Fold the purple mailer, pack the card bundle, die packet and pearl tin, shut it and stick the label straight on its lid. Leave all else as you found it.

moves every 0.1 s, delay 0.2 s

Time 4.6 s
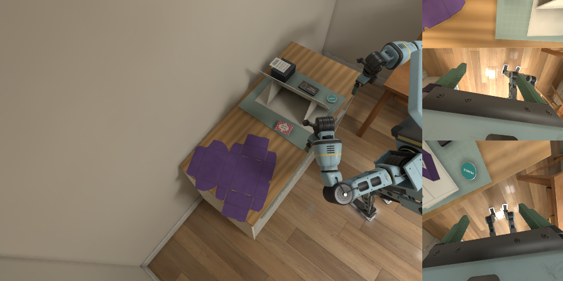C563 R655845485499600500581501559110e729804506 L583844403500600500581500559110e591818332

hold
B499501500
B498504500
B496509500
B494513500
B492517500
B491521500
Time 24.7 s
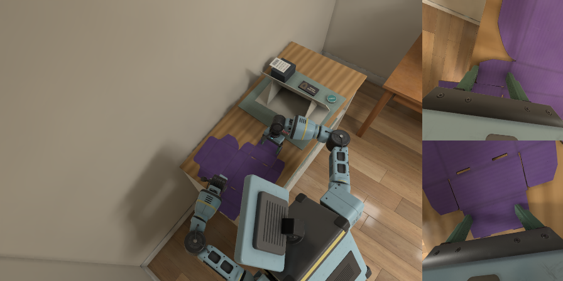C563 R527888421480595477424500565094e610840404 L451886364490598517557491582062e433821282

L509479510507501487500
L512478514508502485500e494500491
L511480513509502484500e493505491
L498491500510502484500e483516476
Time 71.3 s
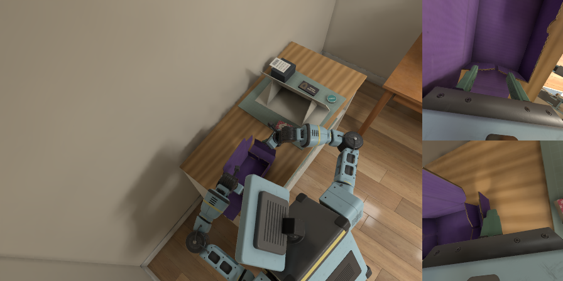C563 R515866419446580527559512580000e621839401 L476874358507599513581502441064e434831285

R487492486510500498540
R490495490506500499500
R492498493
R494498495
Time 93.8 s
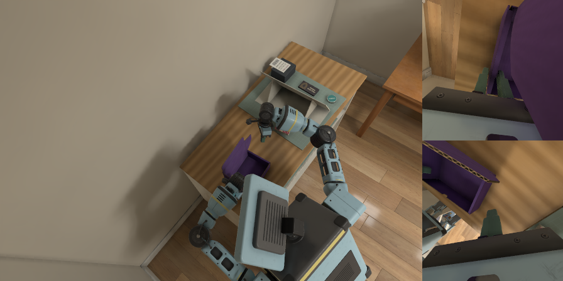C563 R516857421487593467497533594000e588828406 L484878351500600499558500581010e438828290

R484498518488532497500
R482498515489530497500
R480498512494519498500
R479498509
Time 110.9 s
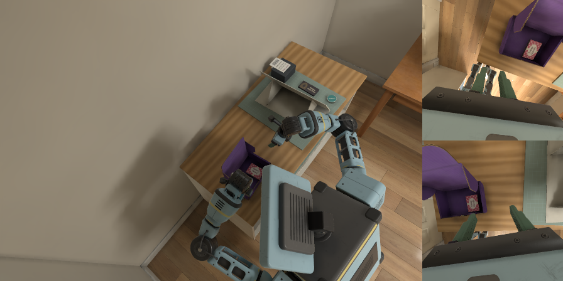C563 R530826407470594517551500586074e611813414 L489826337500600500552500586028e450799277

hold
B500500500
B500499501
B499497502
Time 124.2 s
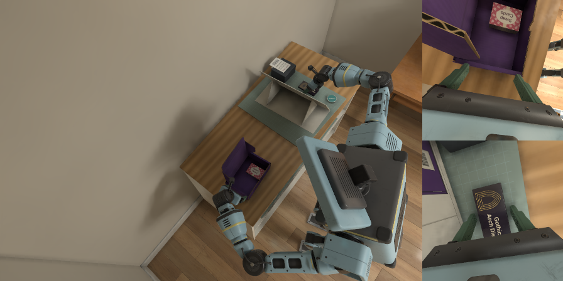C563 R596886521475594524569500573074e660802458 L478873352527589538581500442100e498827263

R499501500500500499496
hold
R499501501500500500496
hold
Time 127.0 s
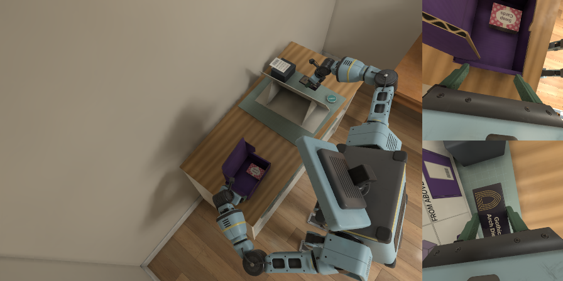C563 R597863521475593525569499573059e665794456 L478873352527588538581500442100e498827263

R517450505511499498500
R516451504511499498500
R514449502511499498500
R508450496511499498500
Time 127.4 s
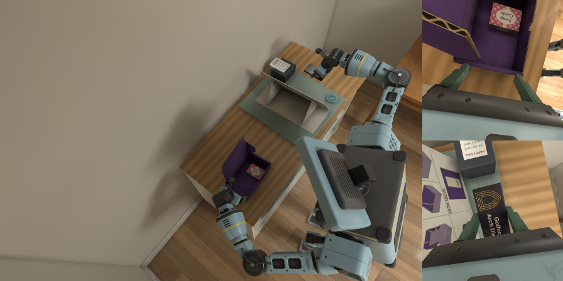C563 R604840523476589539567486573059e674786449 L478873352527588538581500442100e498827263

R501450489512499498500e514487485
R492454481512499498500
R483460475511499498500
R476466470511498498500
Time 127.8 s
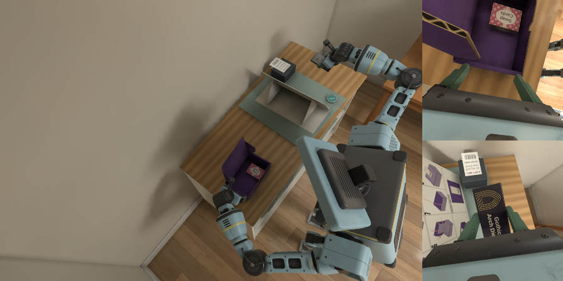C563 R606820520477582553566473570059e680779443 L478873352527589538581500442100e498827263

R471471466511498498500
R468477464511499498500
R465482463511499498500
R465488462511499498500e482507517
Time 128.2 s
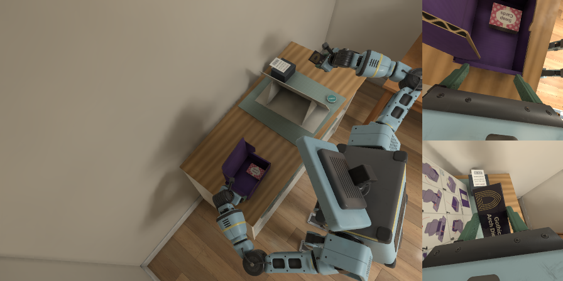C563 R595805503478570568564458565059e680776442 L478873352527588538581500442100e498827263

R465494460512498498500e475516524
R470499465508498499500e473520525
R479502477e477518520
R486505485498500500500
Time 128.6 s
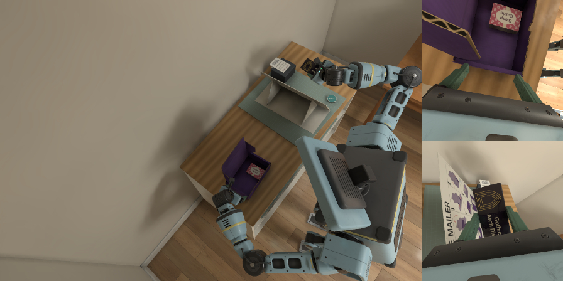C563 R581801485477559578562447558059e669782451 L478873352527588538581500442100e498827263

R488505486497499500500e480519514
R489505487497499500500e483512510
R488505486496500500500e488494505
R483512478493500500500e490465497
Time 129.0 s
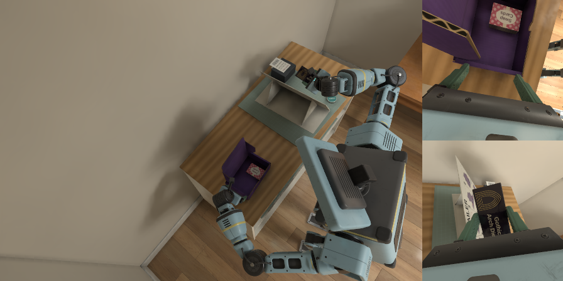C563 R577803478477561575562449560059e661789457 L478873352527589538581500442100e498827263

R476519469491499500500
R473525463489498501500
R473530462487498501500
R474532463487498501500e469477500
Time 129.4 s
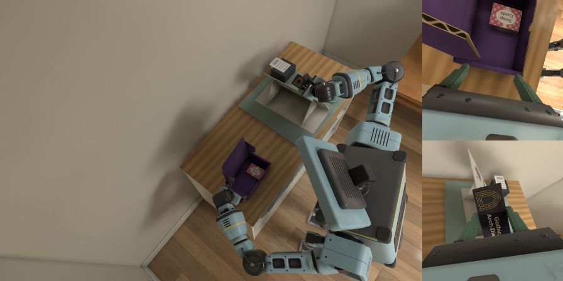C563 R568810465476570567561457566059e654771454 L478873352527588538581500442100e498827263

R474531464488499501500e466482501
R474531464488499501500e464483500
R474531463487499502500e463486499
R474531463487499502500
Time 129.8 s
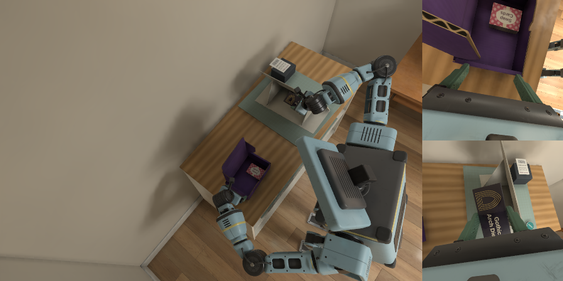C563 R558824448475581553560470574059e638762453 L478873352527589538581500442100e498827263

R475532464487498501500
R475531464488498501500
R474531464488499501500
R473531464488499502500
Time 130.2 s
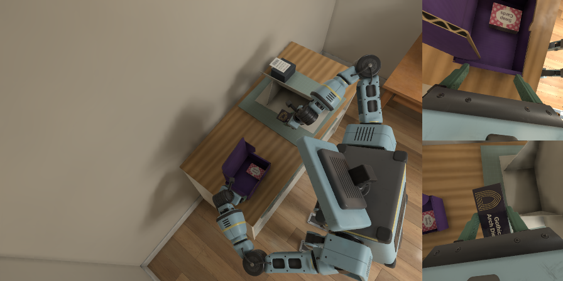C563 R548838431473589537559485579059e620758452 L478873352527589538581500442100e498827263

R474531464488499502500e462514500
R474531464491499501500e459526503
R474531464495499500500e454535502
R474530465e453538498
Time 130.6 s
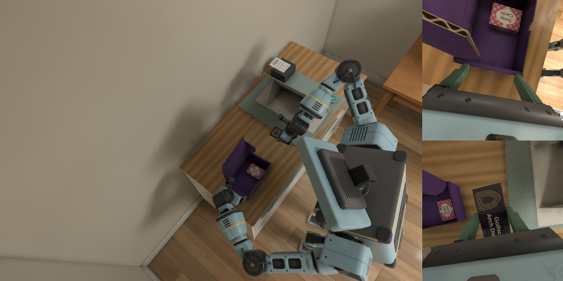C563 R538851414473594521558498581059e601764450 L478873352527588538581500442100e498827263

R474530465e454541494
R482522475e468530494
R492509491e489512497
R498501499e500504502
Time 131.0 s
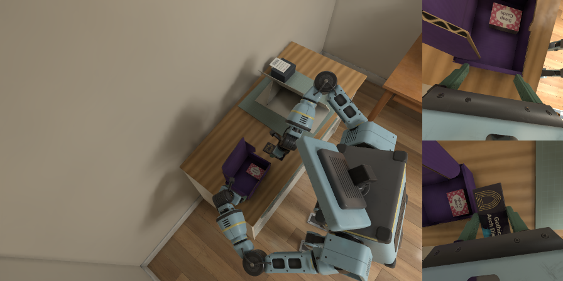C563 R529863400473594520558499582059e583780447 L478873352527588538581500442100e498827263

R500500501e501502501
R500501501500500500500e501500501
Re501497500
hold
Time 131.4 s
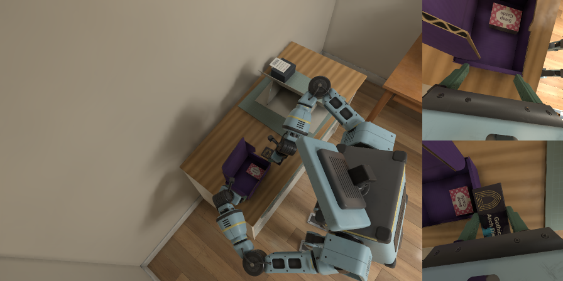C563 R528863399472594520558500582059e583781447 L478873352527589538581500442100e498827263

hold
hold
hold
hold
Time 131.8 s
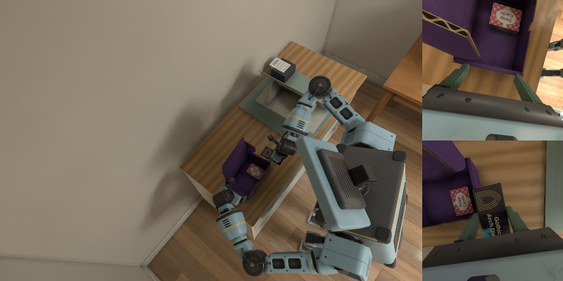C563 R528864399472594520558500582059e583781447 L478873352527588538581500442100e498827263

hold
R499501501
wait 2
R513482507
R525463513
R529456514
R529458514e545484512
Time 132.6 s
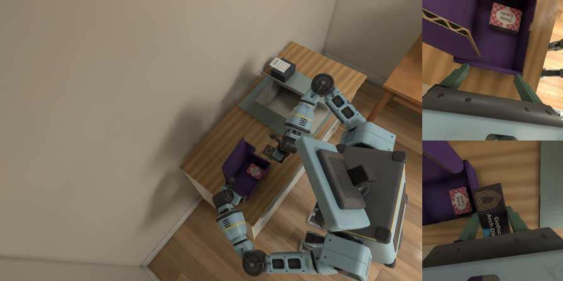C563 R534856403472594520558500582059e591776450 L478873352527588538581500442100e498827263

R529457514e547489511
R529457514e547491508
R529458514e547494506
R529457515e547498504
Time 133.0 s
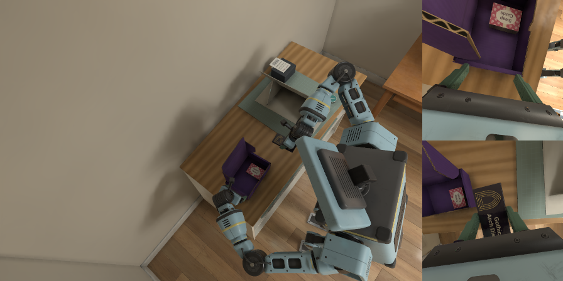C563 R547836409472594520558500582059e611770456 L478873352527588538581500442100e498827263

R529457515e545501502
R528457514e540504501
R528457514
R526460514
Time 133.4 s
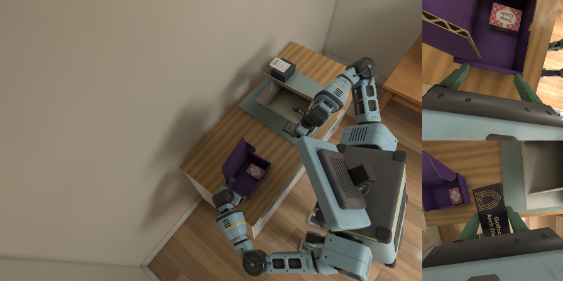C563 R560817416472594520558500582059e631771458 L478873352527588538581500442100e498827263

R516475509
R505492503
hold
hold
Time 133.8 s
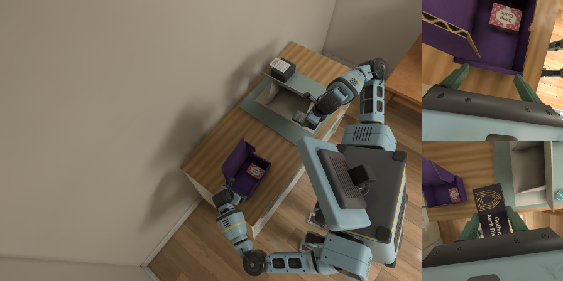C563 R568806420472594520558500582059e640772458 L478873352527588538581500442100e498827263

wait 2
R499500501
R499499502
R500497504
R501495505e507497498
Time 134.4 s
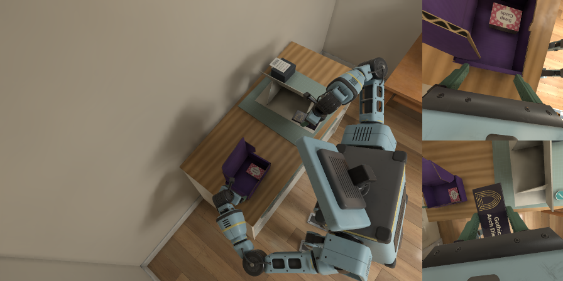C563 R568806420472594520558500582059e640772458 L478873352527588538581500442100e498827263

R502493507e510496497
R503492508e511497497
R504491510e512497496
R505489511e513498496
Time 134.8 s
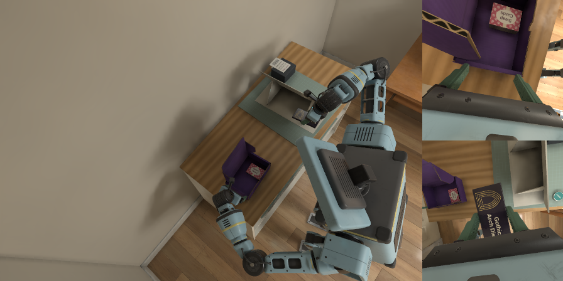C563 R569803423472594520558500582059e643771457 L478873352527588538581500442100e498827263

R506489512e514497495
R507488513500501500500e514498495
R508487513e515497494
R509487513e515498494
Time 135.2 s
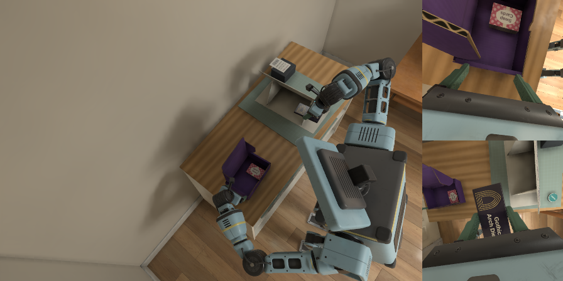C563 R571799428472594520558500582059e649770455 L478873352527589538581500442100e498827263

R510487513e515498494
R510488513e515498493
R511488512e514498493
R511489511e513499493
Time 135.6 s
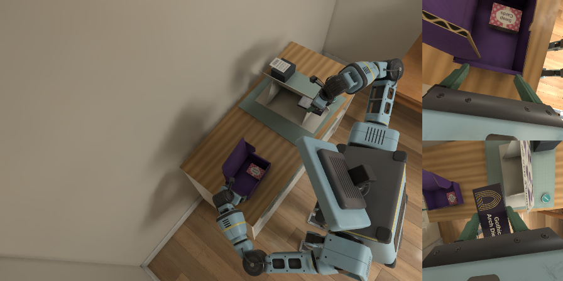C563 R576792434472594520558500581059e656770453 L478873352527588538581500442100e498827263

R510490511e513499493
R510491510e512499494
R510492509e511499494
R509493508e510499494
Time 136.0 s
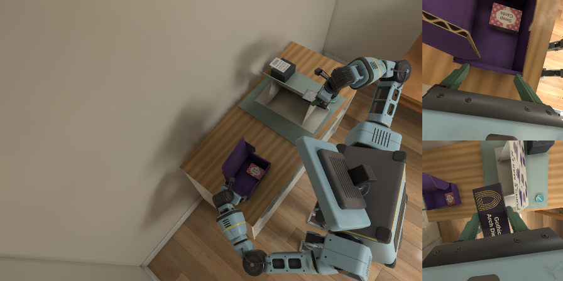C563 R581788439472594520558500581059e662769450 L478873352527588538581500442100e498827263

R507495506e508500495
R505496505e506499496
R503498504e504500498
R501499502e503500499
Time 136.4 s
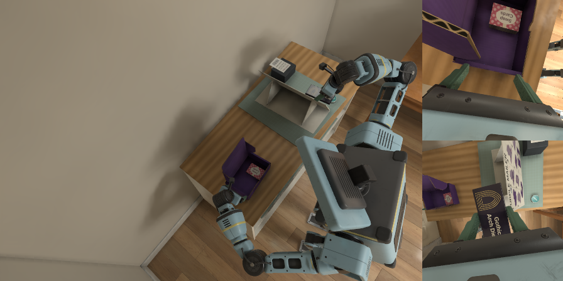C563 R584786442472594520558500581059e666769448 L478873352527588538581500442100e498827263

Re501500499
hold
hold
hold
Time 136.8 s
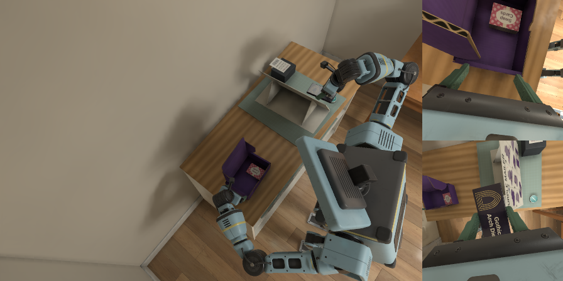C563 R585785443472594520558500581059e666769448 L478873352527588538581500442100e498827263

R489492518508507497500
R479484535517515494500
R474482540520518492500
R477483541520518493500
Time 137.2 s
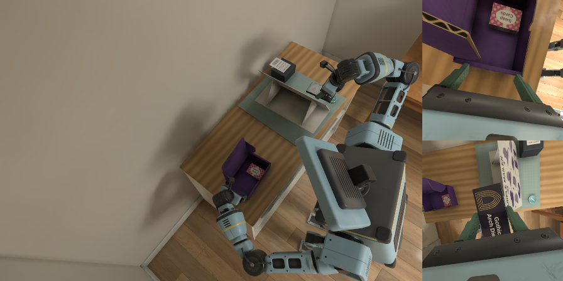C563 R582783448477593529564492576059e663758443 L478873352527589538581500442100e498827263

R488487544520518493500
R502493545520518493500
R520502537521519493500
R536510525519517493500
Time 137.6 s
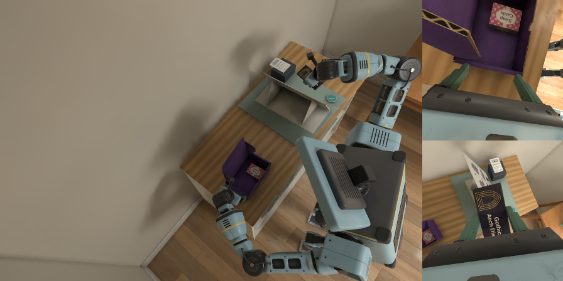C563 R574776465498580560580465549059e650742435 L478873352527588538581500442100e498827263

R544514516512510497500
R545517511504501503500
R538516507497495506500e552540506
R529513505493491507500e547536497
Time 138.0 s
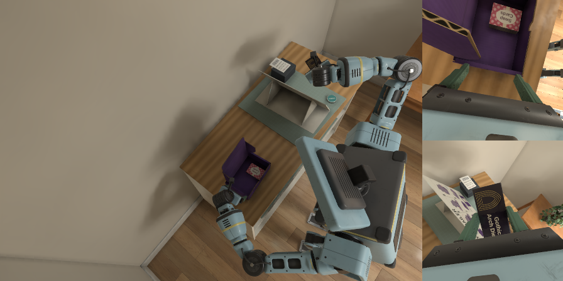C563 R590780476515565575585453524059e662748436 L478873352527588538581500442100e498827263

R524511503492489507500e544529486
R525511502492489508500e543525476
R528513502491488509500e543524469
R529515503490487510500e539530470
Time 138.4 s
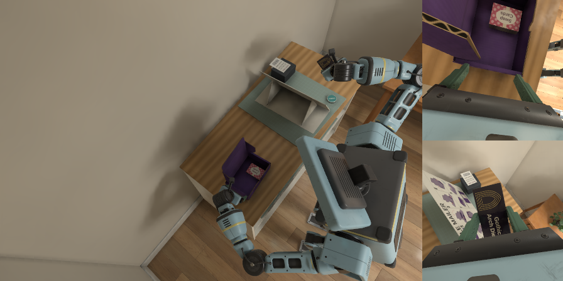C563 R605787479494574567584467543059e683762431 L478873352527588538581500442100e498827263

R518516496489486512500e531536479
R499518484487484513500
R491514484490487510500
R494506492496494504500
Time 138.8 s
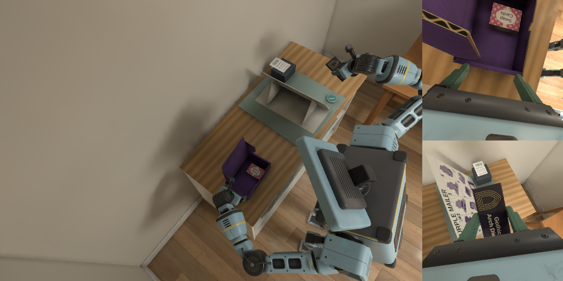C563 R612794477467581549575491565059e697777423 L478873352527588538581500442100e498827263

hold
R499500501500500500500
R499500501
hold
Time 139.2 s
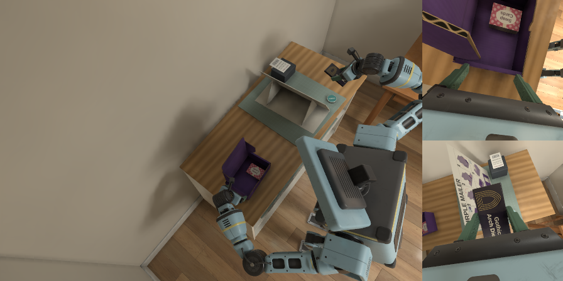C563 R611796475462581544572496570059e698780423 L478873352527588538581500442100e498827263

Re499507506
Re497517513
Re495523518
Re494524518
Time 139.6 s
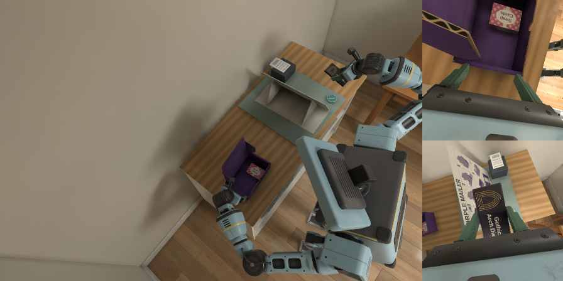C563 R611796475462581544572496570059e697783425 L478873352527588538581500442100e498827263

Re492523518
Re491522517
Re491519515
Re490519515
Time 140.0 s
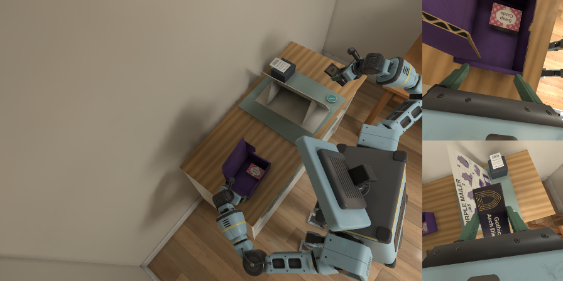C563 R611796475461581544572496570059e694794433 L478873352527588538581500442100e498827263

Re490518514
Re489518514
Re489517513
Re488513512
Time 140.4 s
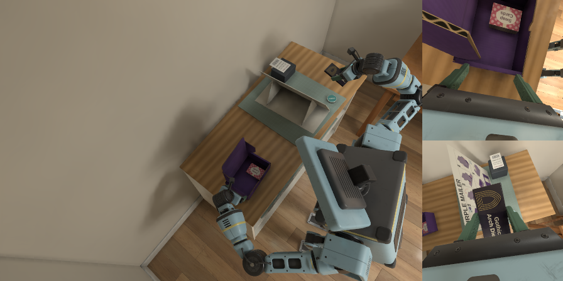C563 R611796475461581544572496569059e689802439 L478873352527588538581500442100e498827263

Re490512510
hold
hold
R496501498499499500500
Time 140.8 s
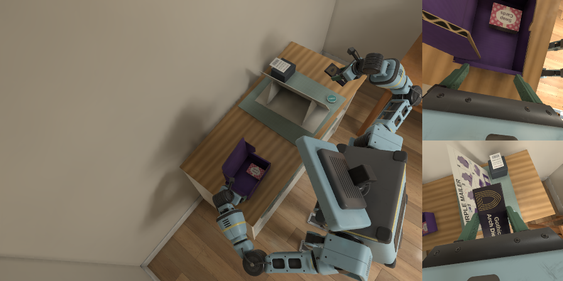C563 R611796475462581544572496569059e685807442 L478873352527588538581500442100e498827263

R481503486495495502500e500492501
R466504473491490504500
R459505467489488505500
R458506466489489506500
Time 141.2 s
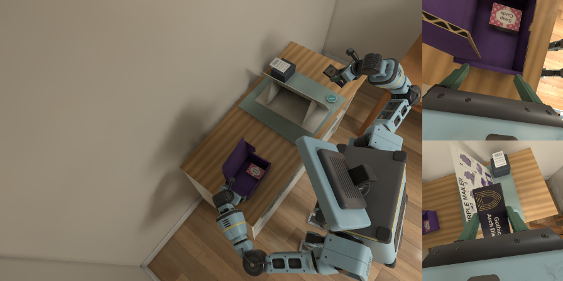C563 R604797468457583535566503575059e684804444 L478873352527589538581500442100e498827263

R459506466489489507500
R459505466489488506500
R458505467489488506500e481497515
R458506468489488506500
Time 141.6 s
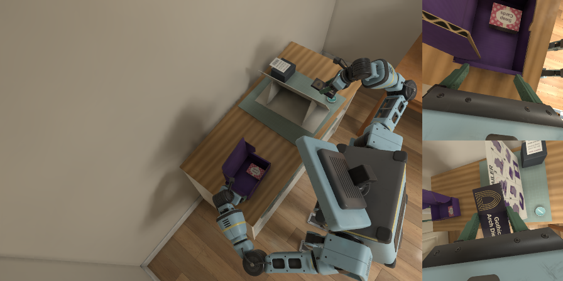C563 R587799452446583512552521583059e677801449 L478873352527589538581500442100e498827263

R457507468488488506500
R458507468488489506500
R458507468489489507500
R458508469491489506500
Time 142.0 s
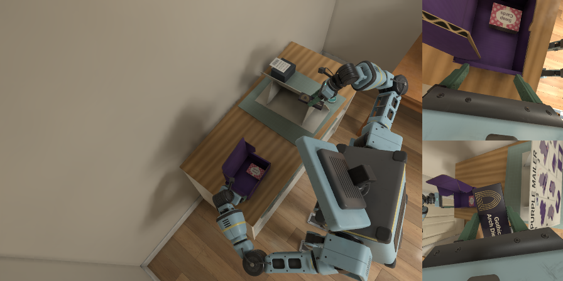C563 R569802437440579487534540585059e667799455 L478873352527588538581500442100e498827263

R457509470496494501500
R457509471501501495500
R457511470506505492500e431484518
R458514470509507490500e425481512
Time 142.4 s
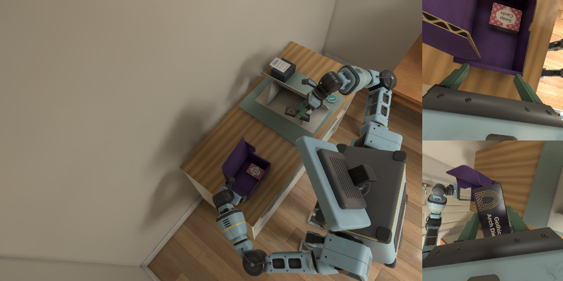C563 R551806422441577477527546585059e648796462 L478873352527589538581500442100e498827263

R461519472510508489500e422482503
R464526473510508489500e423487495
R468532476510508489500e430490489
R475540479510508489500e438496485
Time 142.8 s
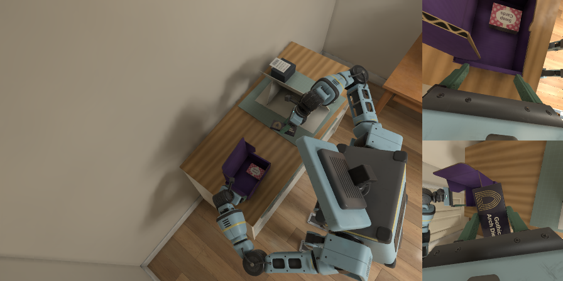C563 R535814408452588495542528586059e614789462 L478873352527589538581500442100e498827263

R483545483510507489500e448501484
R489548487509507489500
R490550487507506492500
R487549485504504495500
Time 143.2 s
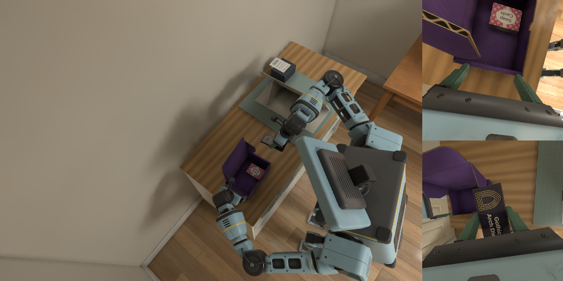C563 R527831400466593513554508584059e590789454 L478873352527588538581500442100e498827263

R482543480
R475536475e467515478
R468528471
R464521468500499500500
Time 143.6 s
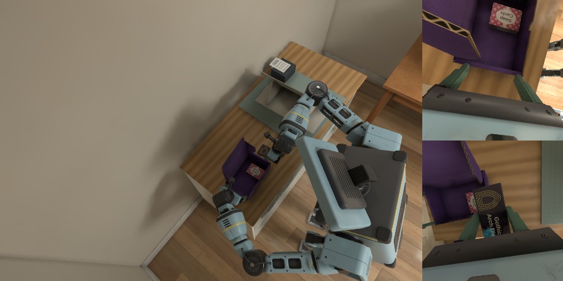C563 R521851392473594520559500581059e576798445 L478873352527589538581500442100e498827263

R462518467
R461515468e468508464
R457514472500500501500e471507463
R455514480e475509464
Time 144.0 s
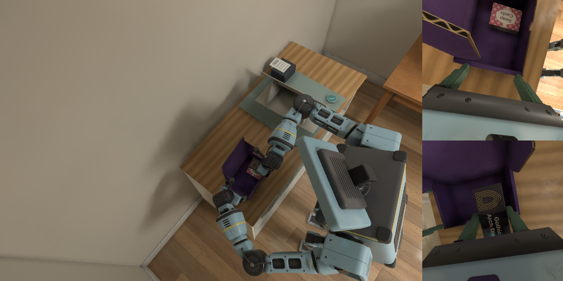C563 R504862375473594520558500581059e561803429 L478873352527589538581500442100e498827263

R459522489e482513470
R466531498
R480541501
R493547502
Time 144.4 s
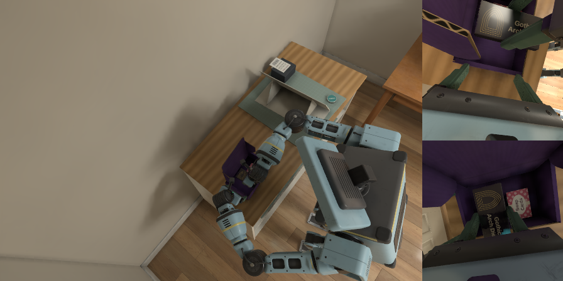C563 R487872368473594520558499581059e553808414 L478873352527588538581500442100e498827263

R499538502
R500523501500500500510e501510497
R500510500500500500508e500502498
hold
